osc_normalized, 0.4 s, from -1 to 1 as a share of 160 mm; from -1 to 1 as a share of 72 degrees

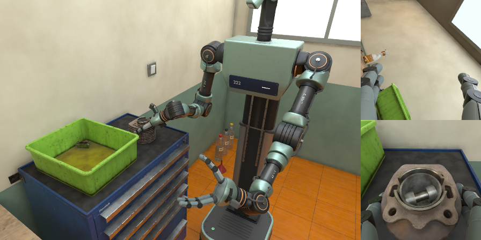R 381 -460 1035, 8 -81 -58, -99 -10 1, 112, tips 0 -65 147, 12 64 147, -12 64 147. L 722 31 1155, 55 -69 48, -55 14 82, 126, tips 0 75 145, 12 -74 147, -12 -74 147. Camera 1225 308 1651, -75 -48 -46, -54 84 1

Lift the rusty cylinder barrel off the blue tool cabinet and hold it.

[0.281, 0.090, 0.419, 0.001, -0.014, 0.166, -0.53, 0.000, 0.021, -0.010, 0.000, 0.022, 0.007, 0.000, 0.022, 0.007, 0.002, 0.000, 0.001, 0.000, 0.000, 0.001, -1.00, 0.000, 0.000, 0.000, 0.000, 0.000, 0.000, 0.000, 0.000, 0.000]
